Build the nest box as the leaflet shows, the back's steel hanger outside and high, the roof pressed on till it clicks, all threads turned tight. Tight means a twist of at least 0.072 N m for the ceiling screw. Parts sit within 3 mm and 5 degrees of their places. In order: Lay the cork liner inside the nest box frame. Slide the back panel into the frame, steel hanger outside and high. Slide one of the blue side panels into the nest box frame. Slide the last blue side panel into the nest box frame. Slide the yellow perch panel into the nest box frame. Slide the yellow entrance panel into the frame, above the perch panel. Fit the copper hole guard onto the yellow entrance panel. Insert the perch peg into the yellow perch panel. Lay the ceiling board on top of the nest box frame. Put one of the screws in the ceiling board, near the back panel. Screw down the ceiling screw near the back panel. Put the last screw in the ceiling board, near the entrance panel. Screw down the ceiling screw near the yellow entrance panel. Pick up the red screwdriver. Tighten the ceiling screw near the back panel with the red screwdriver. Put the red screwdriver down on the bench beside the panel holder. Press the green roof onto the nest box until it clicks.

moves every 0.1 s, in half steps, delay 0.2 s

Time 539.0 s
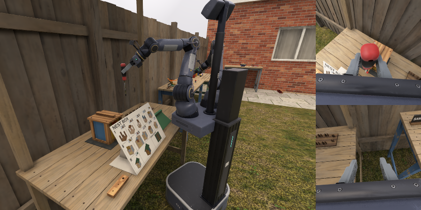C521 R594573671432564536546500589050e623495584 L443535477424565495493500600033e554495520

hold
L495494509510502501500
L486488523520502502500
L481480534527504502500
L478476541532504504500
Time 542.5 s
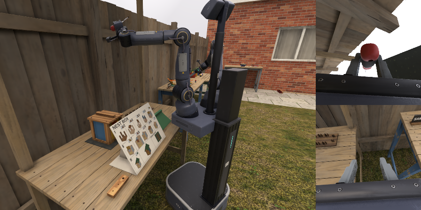C521 R593573671432564536546500589050e623495584 L428464525460458582486415450033e530486473

L501456479533518494500
L501456477532520493500
L502458475532520493500
L499460470532520493500
L500464468532520493500
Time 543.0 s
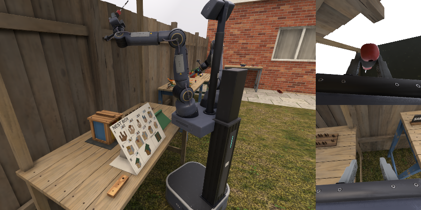C521 R593573671432564536546500589050e623495584 L427452520471436572470435430033e523488469

L496466467532520493500
L496468467532520493500
L495470463533520494500
L494472460533520496500
L492476461528520497500
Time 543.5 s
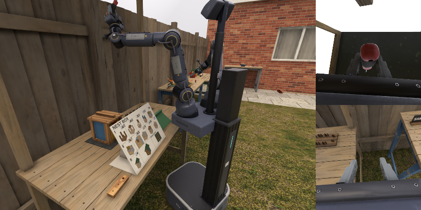C521 R593573671432564536546500589050e623495584 L426443512479419554452460422033e516490466

L495486475518512497500
L501494490
hold
hold
L496492480513508498500
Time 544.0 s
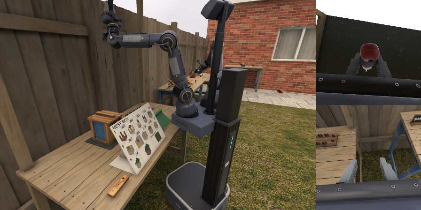C521 R593573671432564536546500589050e623495584 L425439506483411541443475422033e511491465

L490484461527518496500
L487486456531522495500
L488488454532520498500
L486492453532520498500e471516486
L482496452532522498500
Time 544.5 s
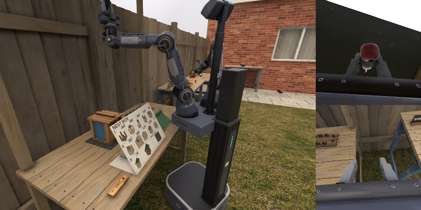C521 R593573671432564536546500589050e623495584 L422437498485405526433491427033e508493464

L481500450532522498500
L482502452532520498500
L480506451532520498500
L478510451532520500500
L477514455532518500500
